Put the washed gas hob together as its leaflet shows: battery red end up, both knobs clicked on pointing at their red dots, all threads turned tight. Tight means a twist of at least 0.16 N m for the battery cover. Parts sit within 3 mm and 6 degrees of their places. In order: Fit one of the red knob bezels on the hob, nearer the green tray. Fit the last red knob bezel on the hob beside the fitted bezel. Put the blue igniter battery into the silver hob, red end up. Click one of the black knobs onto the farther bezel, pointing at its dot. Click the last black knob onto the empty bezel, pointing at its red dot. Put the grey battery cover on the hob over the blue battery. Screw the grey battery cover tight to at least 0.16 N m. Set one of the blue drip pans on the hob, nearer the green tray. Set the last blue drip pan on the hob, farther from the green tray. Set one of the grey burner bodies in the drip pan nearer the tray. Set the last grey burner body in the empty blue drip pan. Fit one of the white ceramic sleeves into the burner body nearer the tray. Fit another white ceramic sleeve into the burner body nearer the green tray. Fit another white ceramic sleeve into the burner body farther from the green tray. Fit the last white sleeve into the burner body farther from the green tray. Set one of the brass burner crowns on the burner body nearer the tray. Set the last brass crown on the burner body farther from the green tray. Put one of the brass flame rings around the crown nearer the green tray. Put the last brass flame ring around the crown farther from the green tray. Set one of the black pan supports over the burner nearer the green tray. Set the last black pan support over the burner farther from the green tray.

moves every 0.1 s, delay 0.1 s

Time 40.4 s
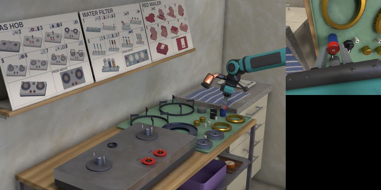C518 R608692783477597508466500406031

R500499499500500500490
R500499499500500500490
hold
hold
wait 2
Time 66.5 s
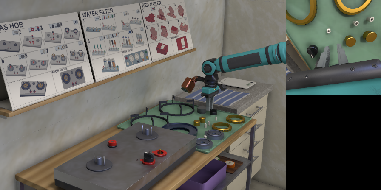C518 R589693774499600499440499420021

R521504541
R513502526
hold
R503499505
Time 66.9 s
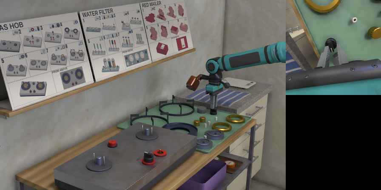C518 R597695789500600499439499420021

hold
hold
hold
hold
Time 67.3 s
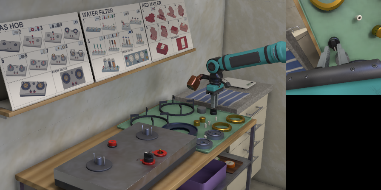C518 R597695790500600500439500420021

hold
R499499498
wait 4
R500501498500499500503
R500504498500497500500
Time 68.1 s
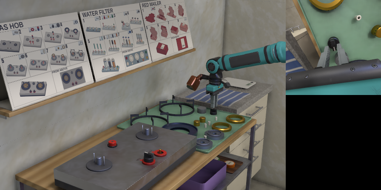C518 R597695790500600500440500420021

R500509498500496500500
R501512499
R501514499
R501513499
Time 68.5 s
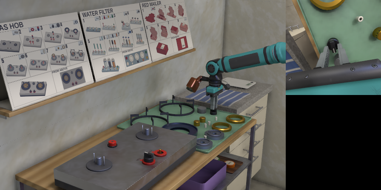C518 R597698790500600500442500418024

hold
R500504499
hold
hold
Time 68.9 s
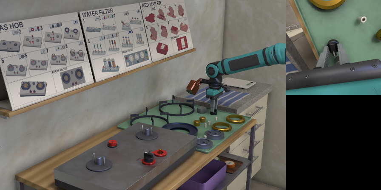C518 R597701790500600500442500418024

hold
R501499499500500500476
hold
hold
hold
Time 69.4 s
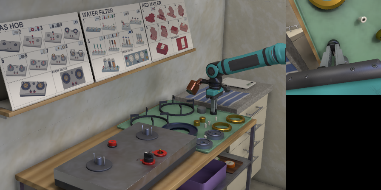C518 R597701790500600500442500418011

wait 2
R498491496
R496483491
R490476478
R484473465
R476474449
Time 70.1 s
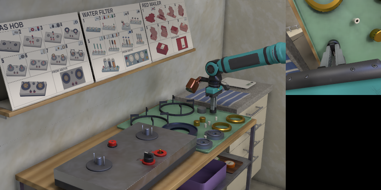C518 R595696787500600500442500418011

R470475437500499501500
R466479428
R464482423
R463485421
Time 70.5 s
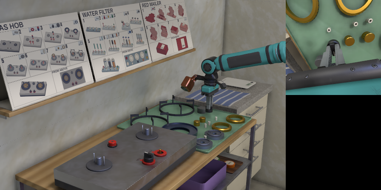C518 R585689765500600501443500418011

R463487420
R462488420
R462487420
R462487419
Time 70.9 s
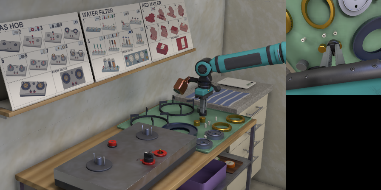C518 R574686744500600501443500418011

R462487419
R462488420499499500500
R462488420
R462488420
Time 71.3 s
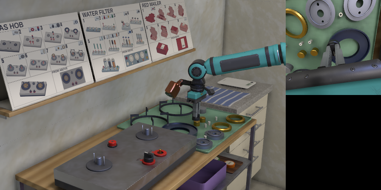C518 R563682720500600501443501418011

R462488420
R462488420
R462488420
R462488420
